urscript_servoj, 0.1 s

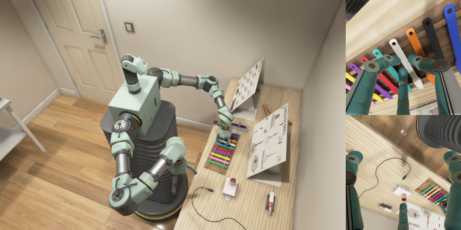R joints 100 67 -82 133 -119 124 114, 343 -303 1067, 0 0 -100, 0 100 0, 142, tips 0 -82 147, 71 41 147, -71 41 147. L joints 69 29 -87 92 -140 100 114, 504 137 821, 0 0 -100, 16 99 0, 17, tips 0 18 147, 12 -8 147, -15 -9 146. Torso joints 394. Base. Camera 560 -822 2101, -26 63 -73, 95 30 -8
servoj([1.7375, 1.1742, -1.4301, 2.3203, -2.0745, 2.1616, 1.9917]) # right
rq_move(0) # right
set_thumb([0.000, -0.082, 0.147]) # right
set_index([0.071, 0.041, 0.147]) # right
set_middle([-0.071, 0.041, 0.147]) # right
servoj([1.2086, 0.5139, -1.5249, 1.6099, -2.4363, 1.7490, 1.9833]) # left
rq_move(225) # left
set_thumb([0.000, 0.018, 0.147]) # left
set_index([0.012, -0.008, 0.147]) # left
set_middle([-0.015, -0.009, 0.146]) # left
set_torso([0.394])
set_base([0.000, 0.000, 0.0000])

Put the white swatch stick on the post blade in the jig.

servoj([1.2118, 0.5150, -1.5245, 1.6133, -2.4352, 1.7522, 1.9836]) # left
rq_move(255) # left
set_thumb([0.000, 0.012, 0.145]) # left
set_index([0.010, -0.006, 0.145]) # left
set_middle([-0.012, -0.007, 0.145]) # left
